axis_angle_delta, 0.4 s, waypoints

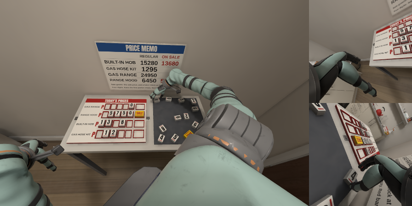R 426 -494 47, 19 -8 -98, 43 90 1, 48, tips 13 9 104, 18 70 105, 4 70 105. L 396 81 218, 0 0 -100, -100 0 0, 81, tips 13 10 103, 18 -89 104, 3 -90 105. Base. Head -47 47. Camera 80 -61 631, 42 -50 -76, -73 -69 5

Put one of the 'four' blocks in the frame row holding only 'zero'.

right position: 0.1 0.0 -1.9; gripper: 4.6; thumb: 0.0 0.2 0.0; index: 0.0 -0.2 0.0; middle: 0.0 -0.2 0.0
left position: 0.0 0.0 0.0
